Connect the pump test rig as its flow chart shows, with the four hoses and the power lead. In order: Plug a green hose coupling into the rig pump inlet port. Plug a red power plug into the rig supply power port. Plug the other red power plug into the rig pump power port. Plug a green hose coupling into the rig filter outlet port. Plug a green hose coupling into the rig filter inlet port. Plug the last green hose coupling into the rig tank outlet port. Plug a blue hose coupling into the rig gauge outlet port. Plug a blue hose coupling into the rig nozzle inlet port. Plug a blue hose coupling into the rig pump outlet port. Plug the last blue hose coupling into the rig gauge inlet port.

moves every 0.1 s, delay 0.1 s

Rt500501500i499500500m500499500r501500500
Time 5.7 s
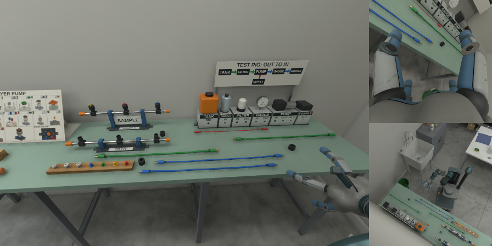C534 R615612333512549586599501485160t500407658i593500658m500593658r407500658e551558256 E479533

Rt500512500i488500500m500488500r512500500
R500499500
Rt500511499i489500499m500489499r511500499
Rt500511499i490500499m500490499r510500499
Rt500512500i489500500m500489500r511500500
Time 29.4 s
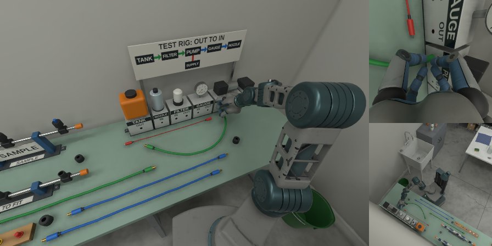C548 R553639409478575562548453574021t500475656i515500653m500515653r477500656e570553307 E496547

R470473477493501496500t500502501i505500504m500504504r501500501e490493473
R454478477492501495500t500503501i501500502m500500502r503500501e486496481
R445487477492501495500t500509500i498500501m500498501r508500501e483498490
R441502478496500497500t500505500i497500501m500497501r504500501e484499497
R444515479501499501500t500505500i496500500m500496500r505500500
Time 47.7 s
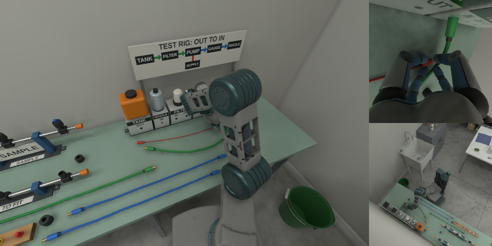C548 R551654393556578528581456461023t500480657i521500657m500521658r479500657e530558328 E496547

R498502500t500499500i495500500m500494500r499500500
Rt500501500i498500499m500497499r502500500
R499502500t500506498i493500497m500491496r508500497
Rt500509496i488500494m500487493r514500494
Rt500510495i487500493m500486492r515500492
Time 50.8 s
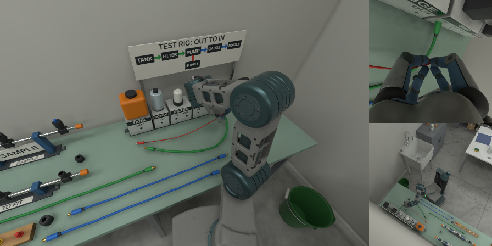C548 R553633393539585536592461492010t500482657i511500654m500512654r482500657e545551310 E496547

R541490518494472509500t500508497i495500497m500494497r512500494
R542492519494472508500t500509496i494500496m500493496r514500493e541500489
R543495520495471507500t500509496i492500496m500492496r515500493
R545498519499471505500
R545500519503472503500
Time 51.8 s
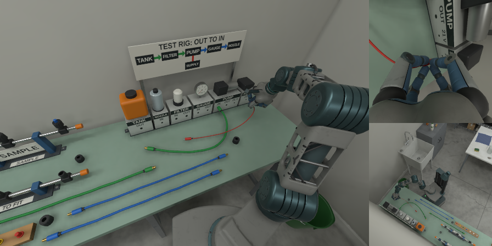C548 R595632412488583554559462572008t500483657i510500654m500510654r482500657e583557312 E496547

R525516521507481500500
R512519522505489500500t500507496i495500497m500495497r513500494
R501519521t500508496i494500496m500494496r514500493
R496514516t500509496i493500496m500493496r515500492
R496509510t500507497i495500498m500495498r513500494
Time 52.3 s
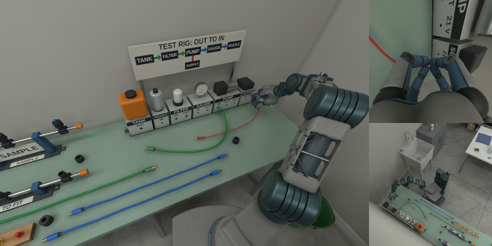C548 R600641423477579557545457578008t500483657i510500654m500510654r482500657e593567323 E496547

Rt500504498i499500500m500499500r508500496
R499501501i501500500m500501500r507500497
Rt500504499
hold
hold
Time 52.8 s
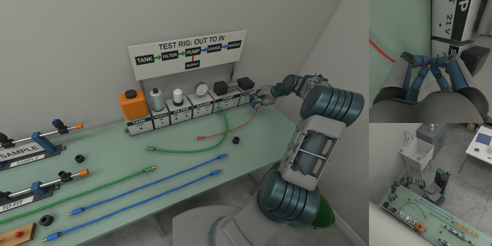C548 R600642424478579557545457578011t500482657i512500654m500512655r481500657e593567325 E496547

hold
hold
R500502502t500509495i492500496m500492496r515500493
R499505505499499500500t500515491i483500490m500483490r524500486
R497508508t500519488i478500485m500478485r530500481
R496509509t500517490i480500486
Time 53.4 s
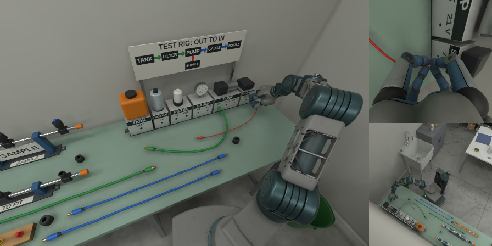C548 R599643425477580556545457579005t500485656i509500653m500509653r484500656e593569327 E496547

R497506507
R498503505
R499500503
hold
hold
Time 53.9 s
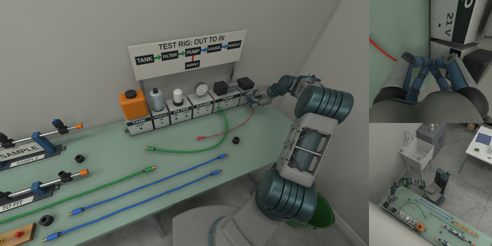C548 R598646428477580556544457579004t500486655i509500653m500509653r484500657e592570329 E496547

hold
R500501501
R499501503
R498501505
R497500506
R498500505
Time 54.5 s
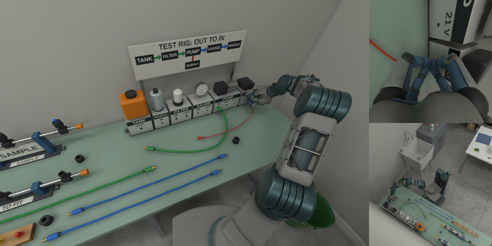C548 R598646430477580556545458579004t500486655i509500653m500509653r484500657e592571331 E496547

R497499505t500518489i478500484m500478484r530500479
R497500505t500522486i473500479m500472479r536500474
R498500505501499499500t500525482i468500473m500468473r540500467
Rt500524482i464500468m500464467r537500466
Rt500527479i461500462m500460461r541500460
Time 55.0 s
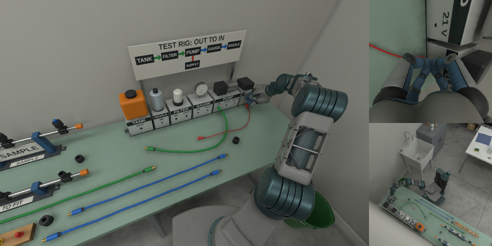C548 R597646431477580556544457579000t500490653i508500652m500509653r491500653e592572332 E496547

Rt500496505i505500505m500504505r497500504
hold
Rt500498504i503500504m500502504r498500503
Rt500508496i489500494m500487493r513500493
Rt500523485i467500476m500466475r534500475
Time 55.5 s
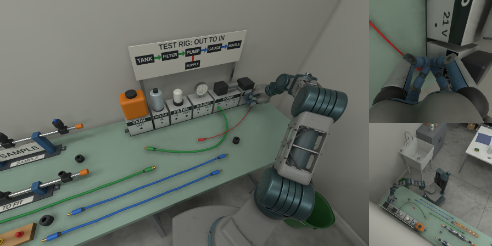C548 R597646431478580556544457579006t500487658i513500657m500512658r487500657e592572332 E496547

Rt500502499i497500499m500496498r503500499
hold
Ri499500500m500498499r501500499
R501499498t500499500i500500499m500499499r500500499
R502498495t500493500i507500500m500507500r493500500
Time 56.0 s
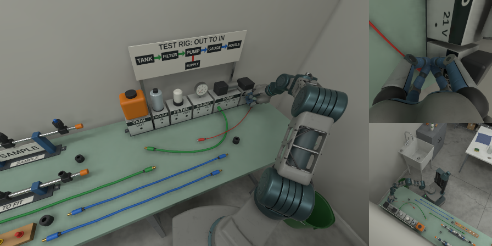C548 R597646431478580556544457579005t500488657i512500657m500512657r488500657e592571331 E496547

R503497493t500491501i509500501m500509501r491500501
R503493490t500491501i510500501m500510501r490500501
R504486487m500507500
R501480482500499499500t500496500i505500500m500505500r495500500
R494476478499496496500
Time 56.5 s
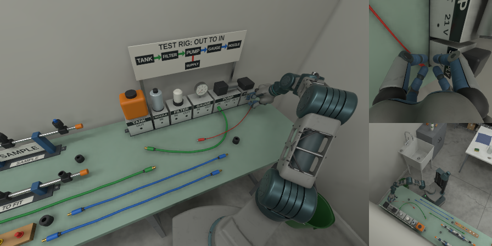C548 R598639423478580556542456579028t500477658i523500657m500523658r477500658e591567325 E496547

R483477475497491493500t500498500i502500500m500502500r498500500
R468480472496486488500
R457484469495482484500t500499500i502500500m500502500r499500500
R451489467494480483500r499500500
R450494467494479483500t500498500r498500500
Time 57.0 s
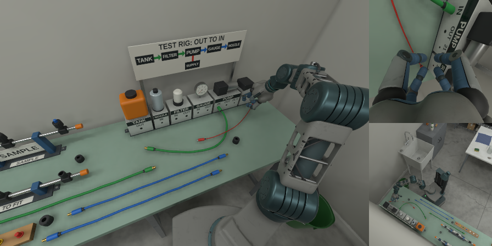C548 R582631409484588546511456589032t500475658i526500657m500525658r475500658e579556312 E496547

R449498467494479483500t500499500r499500500
R448499466494478486500t500499500i501500500m500501500r499500500
R449500467493476492500
R452501468492475498500t500499500i501500500m500501500r499500500
R454502470491474503500
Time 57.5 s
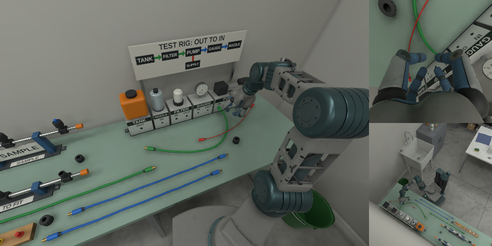C548 R555630391485594530466466588034t500473658i527500657m500527658r473500658e569552302 E496547

R455506471490473505500t500499500i501500500m500501500r499500500
R456513472490473505500r499500500
R458519473491474505500t500499500i501500500m500501500r499500500
R462524475491476505500r499500500e498507523
R470524480492480505500
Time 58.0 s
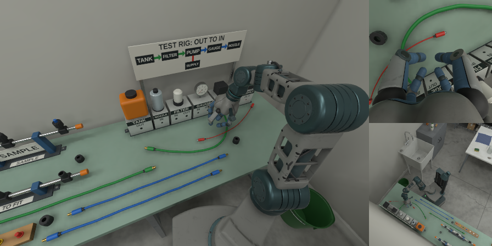C548 R533638376470595504431475568037t500472658i528500657m500528658r472500658e567553309 E496547

R480517487495486504500
R488510493497492502500
R495504497
R499501500
R500500500
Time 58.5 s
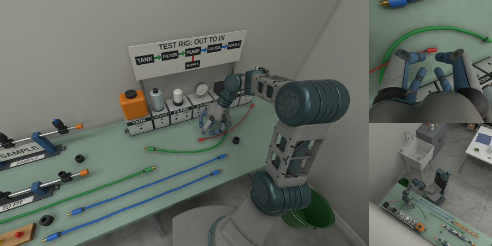C548 R527643372467594494423476559037t500472658i528500657m500528658r472500658e566555314 E496547

hold
hold
R495503497500499501500
R490506494
R485511490500499500500
R483514489
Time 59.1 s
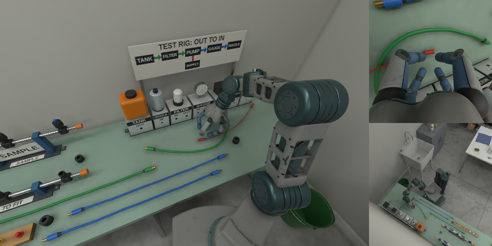C548 R523645369466594494422476558037t500472658i528500657m500528658r472500658e565555313 E496547

R485514491500499500500
R489513494
R494513497
R496513498
R497510499
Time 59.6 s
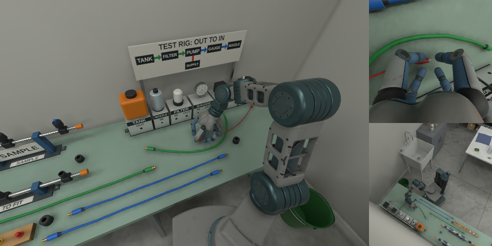C548 R518653366466594494422476557037t500472658i528500657m500528658r472500658e562555315 E496547

R499507499t500506500i495500500m500494500r506500500
R501504500
R502504501t500510500i490500500m500493500r510500500
R503503501t500505500i495500500m500494500r505500500
R503503501t500499500i495500500m500494500r499500500
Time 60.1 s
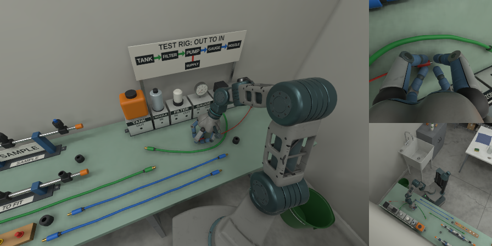C548 R518655366466594494422476557020t500481658i520500658m500521658r480500658e562555316 E496547

Rt500502499i498500499m500497499r503500499
R503503501500500500500t500506497i492500496m500493495r508500496
Rt500509496i488500493m500488493r513500494
R502502500t500510495i488500493m500488493r514500493
Rt500509496i492500496m500493496
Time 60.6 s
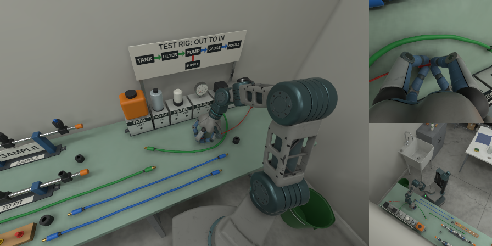C548 R518655367466594494422475557008t500483656i511500653m500510653r482500656e562555316 E496547

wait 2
R498499500
R493497500
R480495501500501500500t500507497i497500499m500497499r511500495
R469495503t500504499i502500501m500502501r507500498
R462498504500501500500t500503499i503500501m500503501r505500498
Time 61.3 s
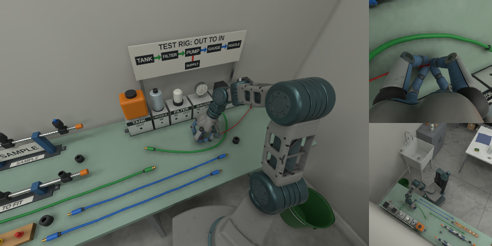C548 R513654367466594494422475558009t500483657i511500654m500511653r481500656e558555317 E496547

R460500503m500502501
R459500502r506500497
R459500500
R460500498
R462501496500498500500
